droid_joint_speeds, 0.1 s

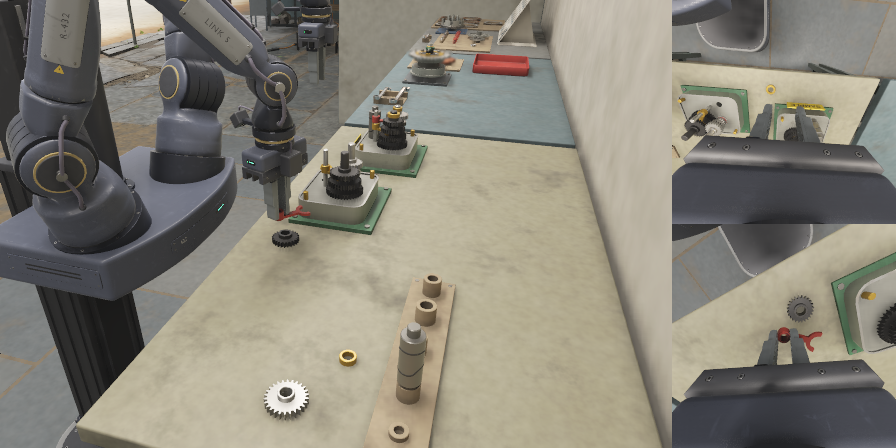R joints -47 32 -19 116 -11 44 58, 352 -41 936, 0 0 -100, 34 94 0, 17. L joints -23 -14 -36 113 -29 76 -6, 285 376 1065, 0 0 -100, 1 100 0, 33. Torso joints 518. Base. Camera 679 -784 1358, -25 84 -49, 96 29 0

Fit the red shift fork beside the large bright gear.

[-0.35, 0.18, 0.03, -0.59, 0.26, 0.52, 0.68, 1.00, 0.00, 0.00, 0.00, 0.00, 0.00, 0.00, 0.00, 0.70, 0.000, 0.000, 0.000, 0.00]
